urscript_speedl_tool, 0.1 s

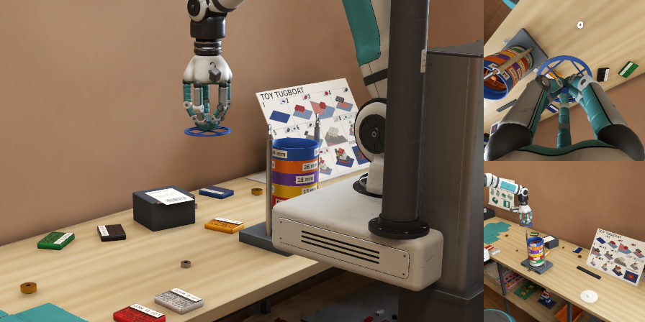R -74 352 1720, -1 100 0, -73 0 68, 9, tips 0 -11 147, 11 -3 146, 8 10 147, -8 11 147, -12 -4 145. Base. Camera 646, 0 25 97, 100 0 0

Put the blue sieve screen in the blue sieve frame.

speedl(in_tool([-0.187, -0.092, -0.108, 0.00, 0.00, 0.00]), a=5)
rq_move(255)
set_thumb([0.000, 0.000, 0.000])
set_index([0.000, 0.000, 0.000])
set_middle([0.000, 0.000, 0.000])
set_ring([0.000, 0.000, 0.000])
set_little([0.000, 0.000, 0.000])
set_base([0.000, 0.000, 0.00])
